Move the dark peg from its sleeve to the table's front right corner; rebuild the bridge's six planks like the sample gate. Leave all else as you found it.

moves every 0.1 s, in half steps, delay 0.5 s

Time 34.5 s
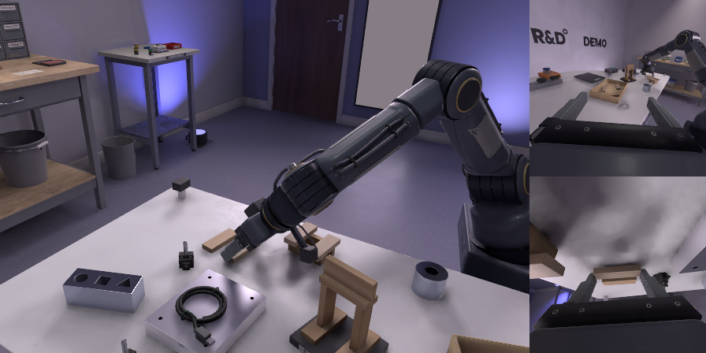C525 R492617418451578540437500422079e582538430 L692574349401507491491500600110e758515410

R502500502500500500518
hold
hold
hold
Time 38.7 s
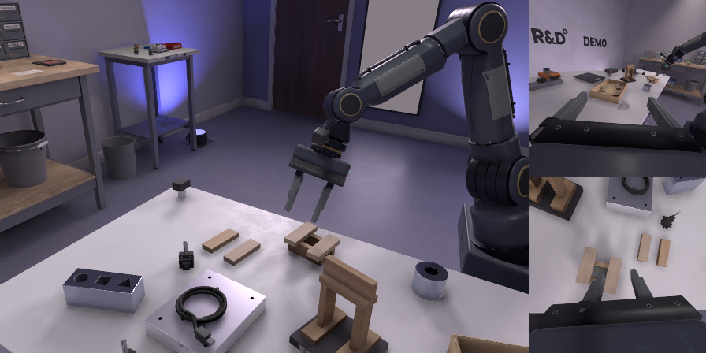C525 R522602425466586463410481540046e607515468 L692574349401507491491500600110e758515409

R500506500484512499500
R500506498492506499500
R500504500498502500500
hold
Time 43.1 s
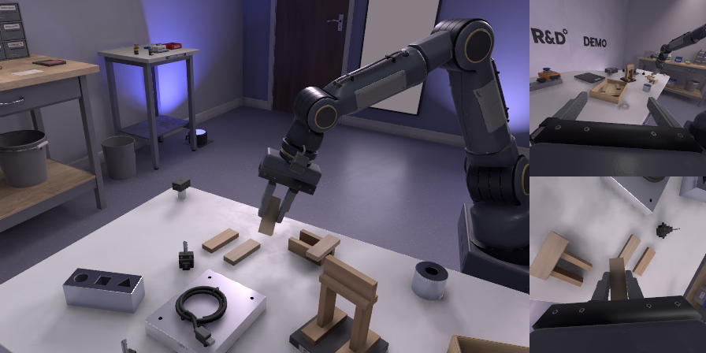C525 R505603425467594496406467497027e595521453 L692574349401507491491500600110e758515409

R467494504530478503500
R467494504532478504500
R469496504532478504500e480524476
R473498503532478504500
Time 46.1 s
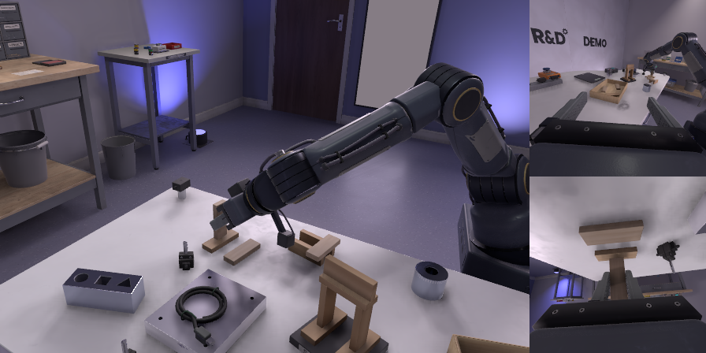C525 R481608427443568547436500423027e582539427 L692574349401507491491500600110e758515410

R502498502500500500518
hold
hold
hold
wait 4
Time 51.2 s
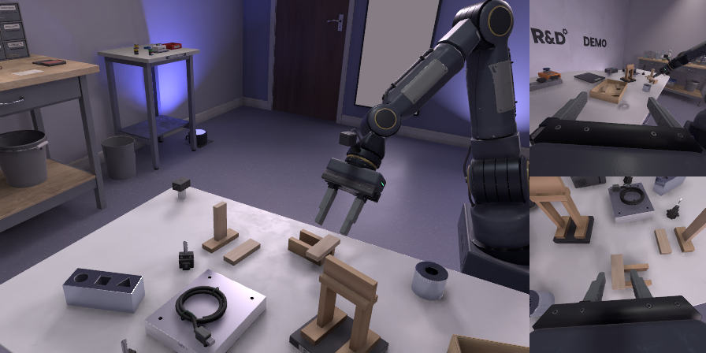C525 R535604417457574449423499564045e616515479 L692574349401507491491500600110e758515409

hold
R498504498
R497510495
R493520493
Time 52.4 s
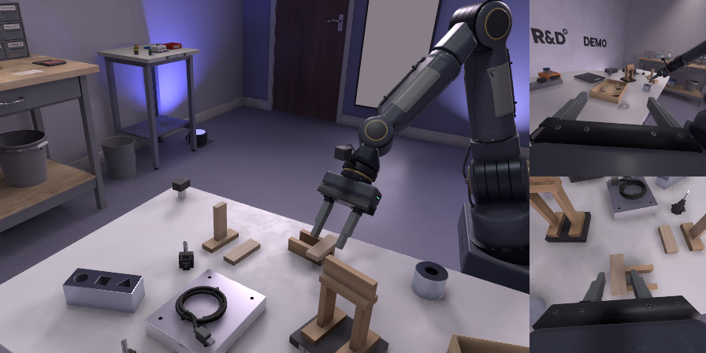C525 R533611414457575449423500564045e611515471 L692574349401507491491500600110e758515409

hold
hold
R502494502
R502486502
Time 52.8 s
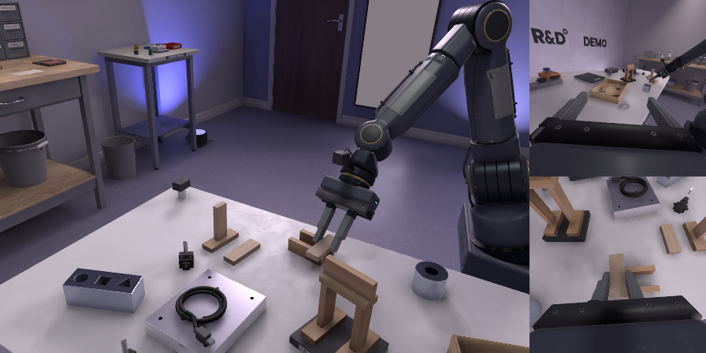C525 R533612413457574449423500564027e609515468 L692574349401507491491500600110e758515409

R502480500504498501500
R500478500510494502500
R498482502518488503500
R495490505524482502500
R491494506528480501500
R489494506532478502500
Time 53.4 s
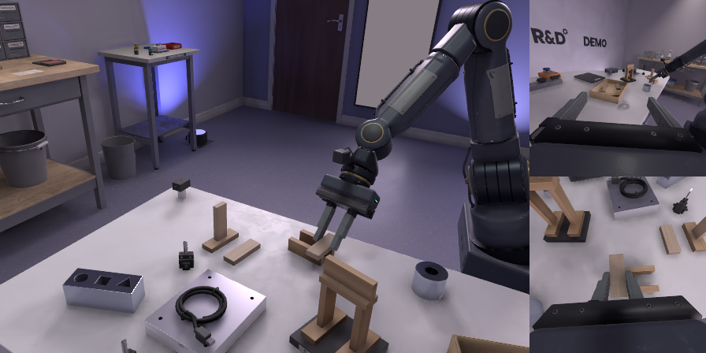C525 R533611414457574449423500564027e610515470 L692574349401507491491500600110e758515409

R485496505532478504500
R481496505532478504500
R477496504532478502500
R475494504532478502500
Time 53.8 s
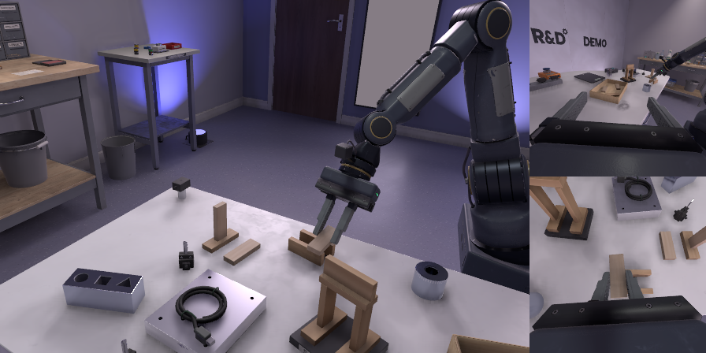C525 R532608414460579454418491557027e611515471 L692574349401507491491500600110e758515409

R473494505532478504500
R471492505530478503500
R469492504530478503500
R467492504532478504500
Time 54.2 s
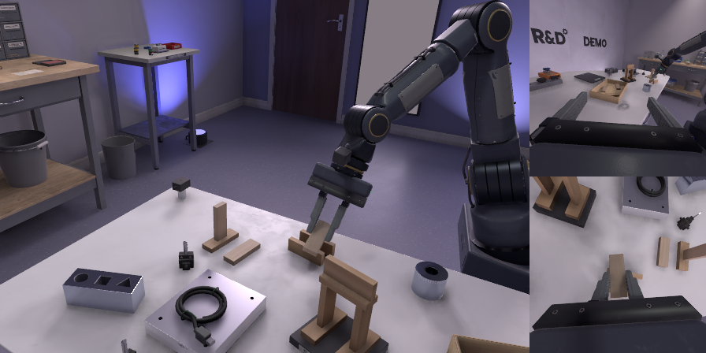C525 R529607415465588468411478539027e608515466 L692574349401507491491500600110e758515409

R465494504532478504500
R462492505532478504500
R464492506530478503500
R465492504530478503500
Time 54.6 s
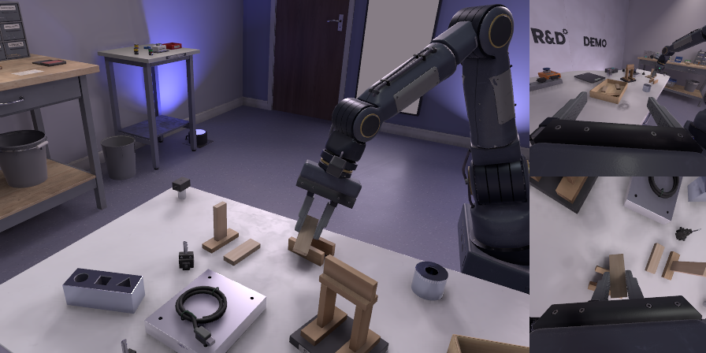C525 R523606415467593483406470518027e605516457 L692574349401507491491500600110e758515409

R463492503532478504500
R463492503532478504500
R465494504530478501500
R467494504532476502500
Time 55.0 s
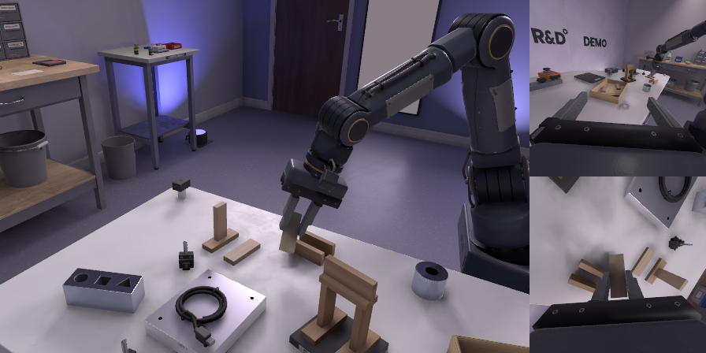C525 R515605416466594500406466495027e600519447 L692574349401507491491500600110e758515409

R467494504532476504500
R469492504532478504500
R473492505532478504500
R475494504532478504500
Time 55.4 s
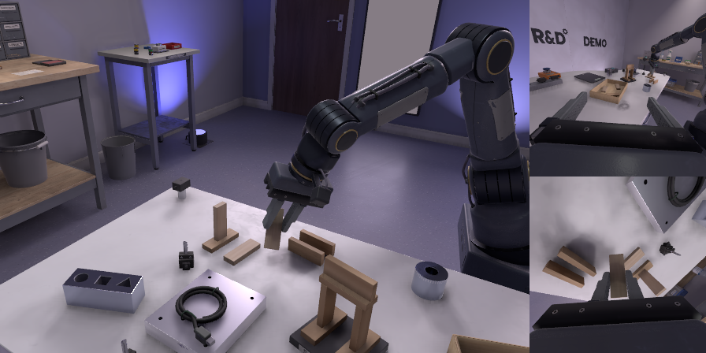C525 R507603416463591515410468472027e596523438 L692574349401507491491500600110e758515410

R479496504530478503500
R481496503530478503500
R485496503530478503500
R489498502530480503500
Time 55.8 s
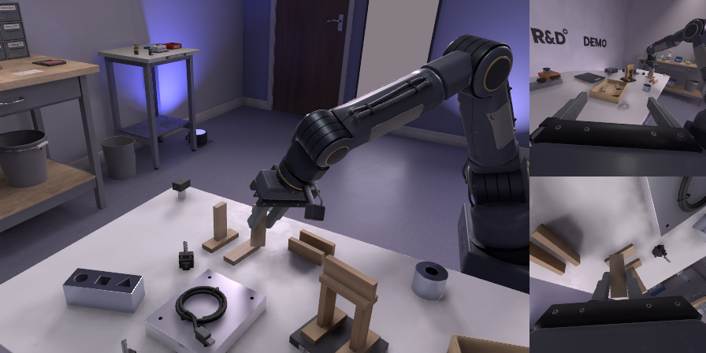C525 R500602417457586529417476451027e593528431 L692574349401507491491500600110e758515410

R493500503524484502500
R496504501518488501500
R497504504510492502500
R500504502
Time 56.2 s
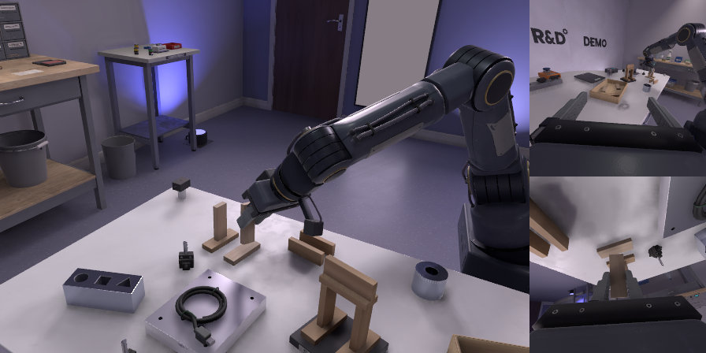C525 R495601417450576541427487433027e592532425 L692574349401507491491500600110e758515410

R502502502
hold
R502500500
hold
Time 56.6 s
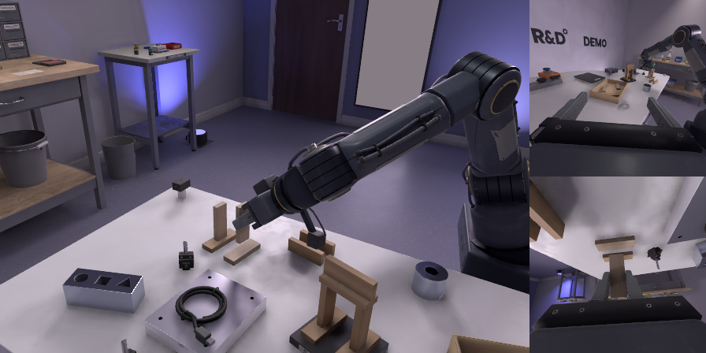C525 R493602417443568547436499423027e593534421 L692574349401507491491500600110e758515410

hold
hold
R502502502
R502506502
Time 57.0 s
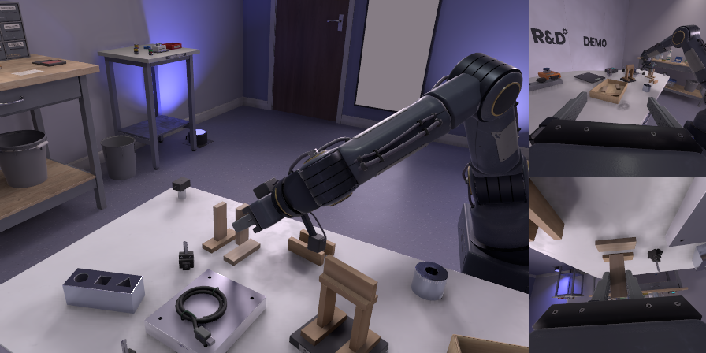C525 R493603417442567547437500422027e593534420 L692574349401507491491500600110e758515410

R502510500
R502512500
R502514500
R502510500
R502506500
R502502502
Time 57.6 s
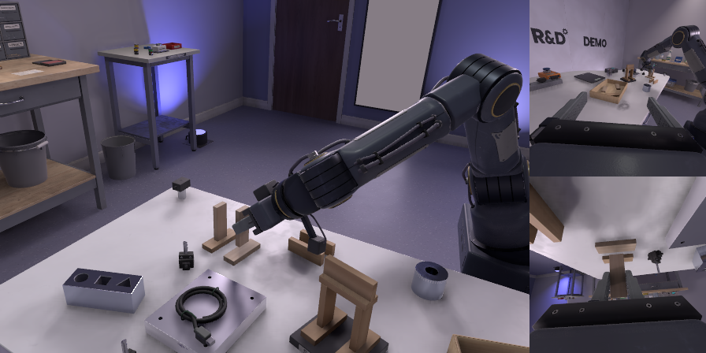C525 R493604417442567547437500422027e593534420 L692574349401507491491500600110e758515410

R502502502
hold
hold
R502498500500500498518
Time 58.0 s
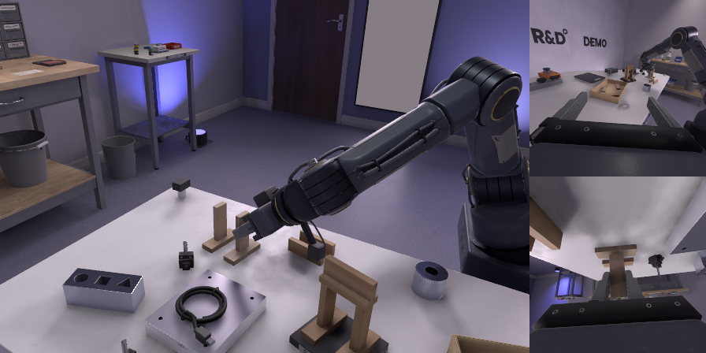C525 R493607417442567547437500423027e592535419 L692574349401507491491500600110e758515410

hold
hold
hold
hold
hold
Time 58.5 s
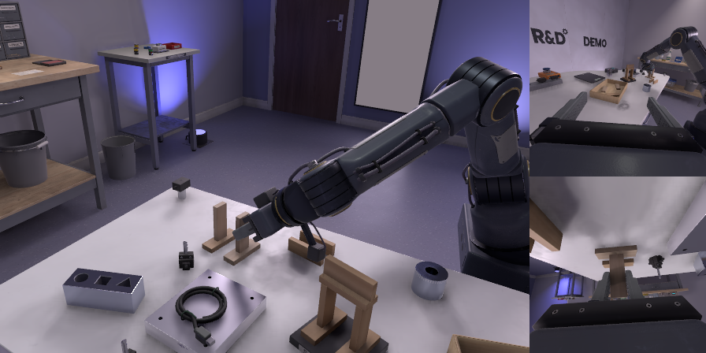C525 R493607417442566547437500422027e592536419 L692574349401507491491500600110e758515410

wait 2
R506496499
R511492494
R521486486498500502500
R528482481496502501500
R528482483490508498500
R525486488482512497500
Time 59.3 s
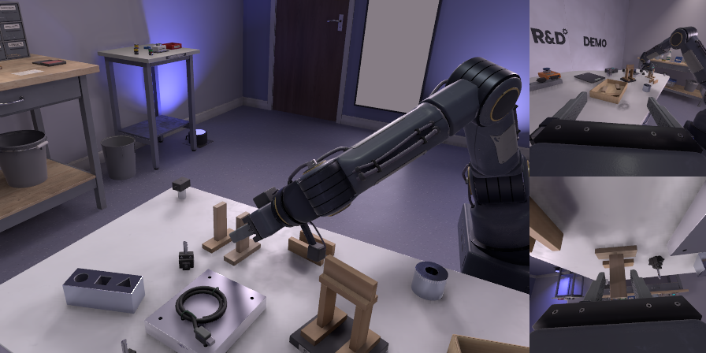C525 R493607417443567547437501422045e592536419 L692574349401507491491500600110e758515410

R521490494476516498500
R523494498472520499540
R524496502470522497540
R526496505470522497540
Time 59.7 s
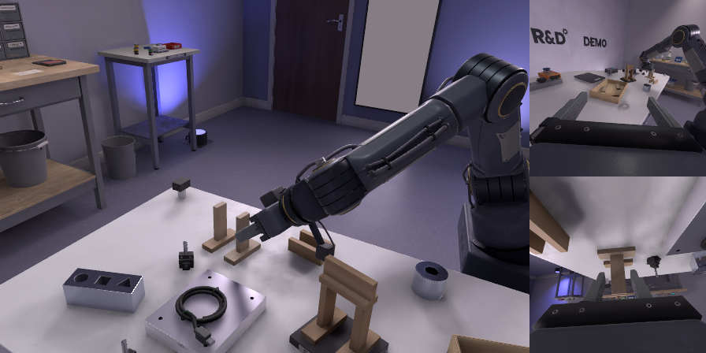C525 R497605414442567546437499423045e595533419 L692574349401507491491500600110e758515410

R527496509468522496540
R529498509470522497540
R532498514470522499536
R532500514470520499500
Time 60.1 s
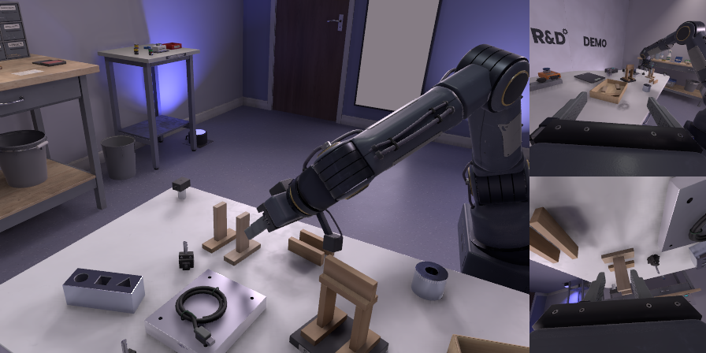C525 R502603412449575541428488431045e596530423 L692574349401507491491500600110e758515410

R534498516468522496500
R533500518470522497500
R533502518470522497500
R535502519470520497500
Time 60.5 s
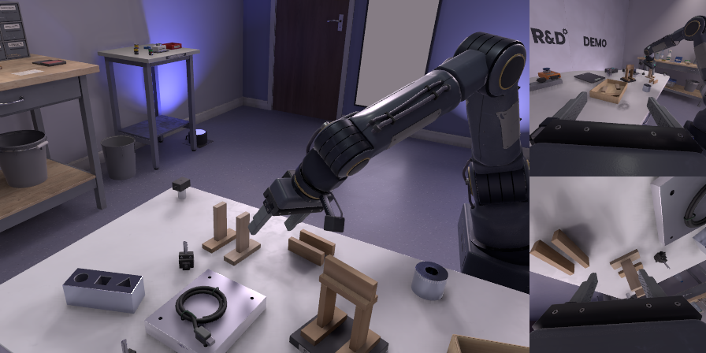C525 R508603414457586530417476450085e598524432 L692574349401507491491500600110e758515410

R535500521470522497500
R533500520470522497500
R533502520470522497500
R533504520468522498500
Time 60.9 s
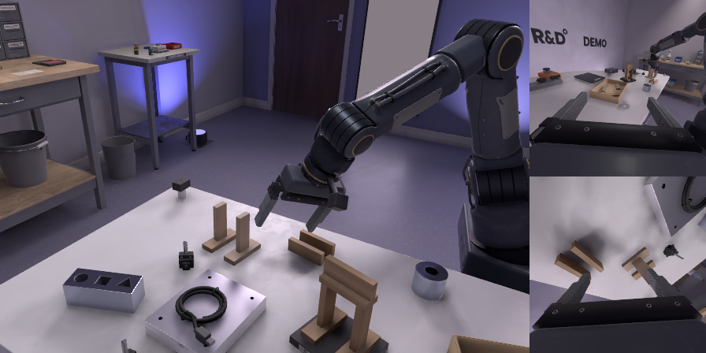C525 R515603417463591516410468471104e601519443 L692574349401507491491500600110e758515409

R531504520470520499500
R529502520470520497500
R527502519470522497500
R525504517470522497500
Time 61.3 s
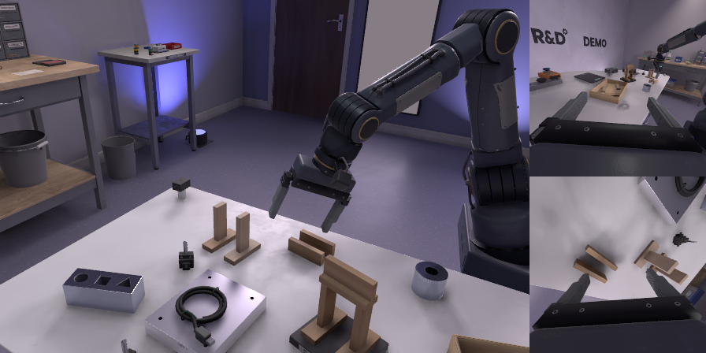C525 R521603421466594503406466490104e604517452 L692574349401507491491500600110e758515409

R524506515468522496500
R522504514470520499500
R518504511470520499500
R515504509470522497500
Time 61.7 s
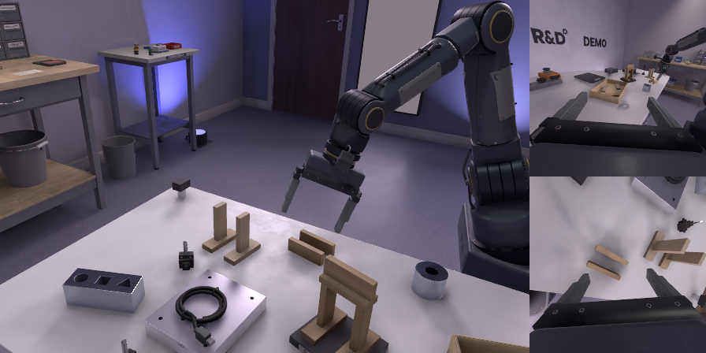C525 R527604425467593486406468513104e609515466 L692574349401507491491500600110e758515409

R511506506470522497500
R508506503470522499500
R504506499470520499500
R501506496472518497500
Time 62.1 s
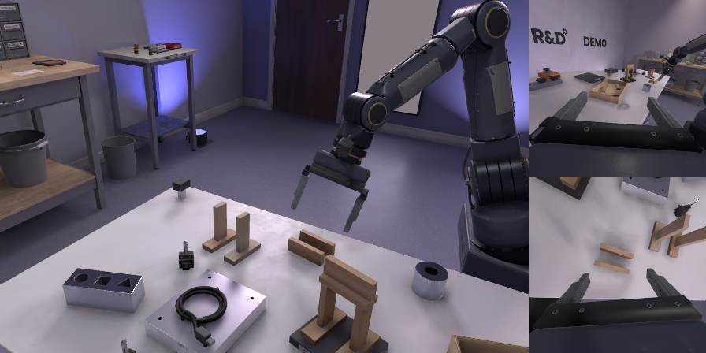C525 R532606428465589471409476534104e613515476 L692574349401507491491500600110e758515409

R499508496476516498500
R497508495484512499500
R499506496492506499500
R498504498496502499500
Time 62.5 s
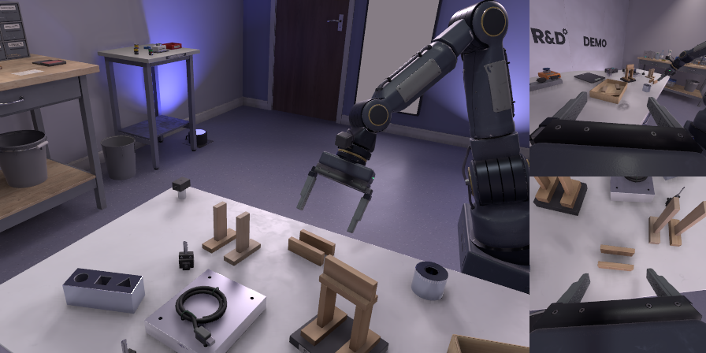C525 R534607429461582458416487553104e615516483 L692574349401507491491500600110e758515409

hold
hold
R502500500
hold
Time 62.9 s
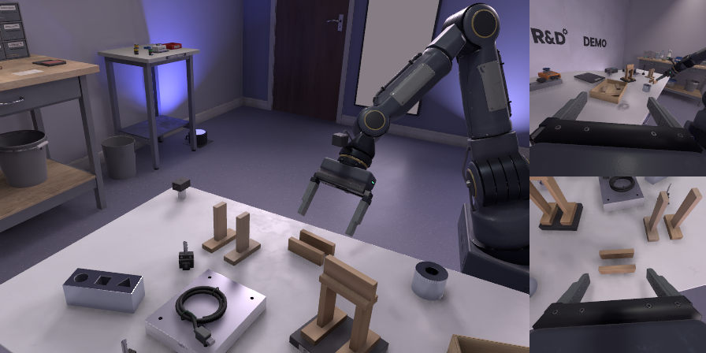C525 R534609428457575449423499563104e614518488 L692574349401507491491500600110e758515409

hold
hold
R498504498
R497512495
R496520491502500500500
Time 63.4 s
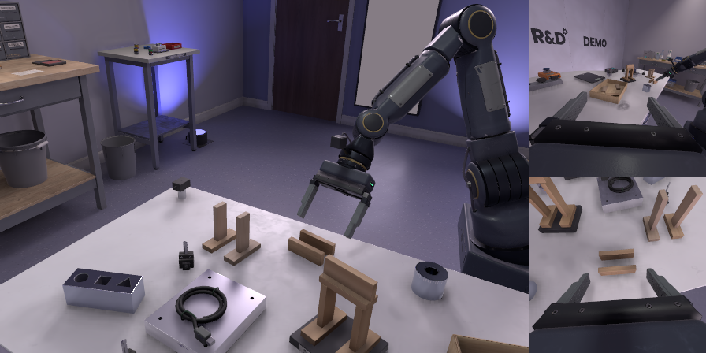C525 R534610428457574448423500564104e613518489 L692574349401507491491500600110e758515409

R494526491
R492526490
R494524491500500500470
R497516495
R498508498
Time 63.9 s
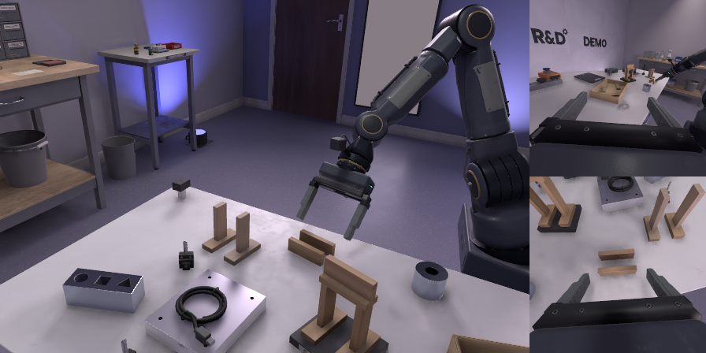C525 R533611427457574448423500564104e611519488 L692574349401507491491500600110e758515409

hold
hold
hold
hold
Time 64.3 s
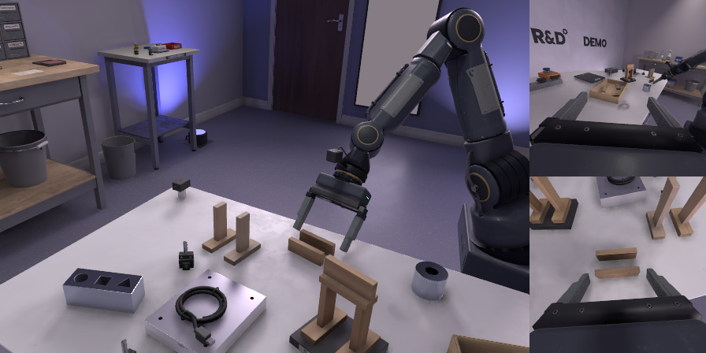C525 R532617425457574449423500564104e606521487 L692574349401507491491500600110e758515409

hold
hold
R502492500
R500482502
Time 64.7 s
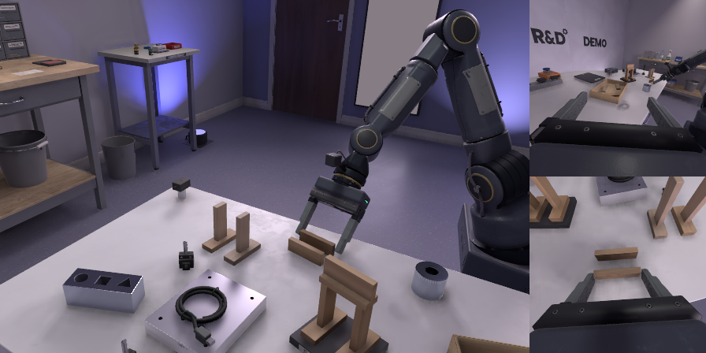C525 R531618424457574449423500564079e604521487 L692574349401507491491500600110e758515409

R494466501502496502500
R486454499503492507500
R466442498504486511500
R443436498505484515500
R425436497505482515500e478508498
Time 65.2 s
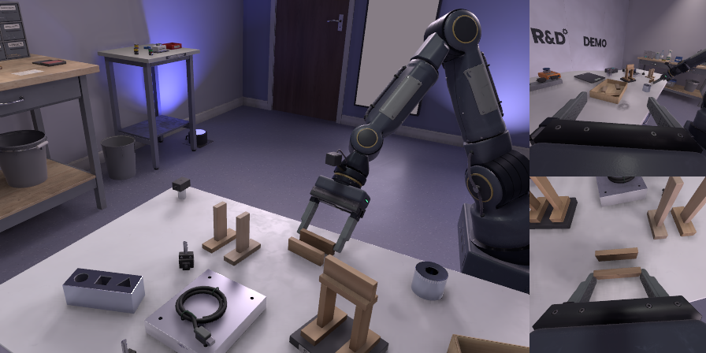C525 R531616424457574449423500564079e606520486 L692574349401507491491500600110e758515409

R423444496504484513500e466518510
R436458496504488511500e463520514
R452470497504490511500
R474482499513478521500
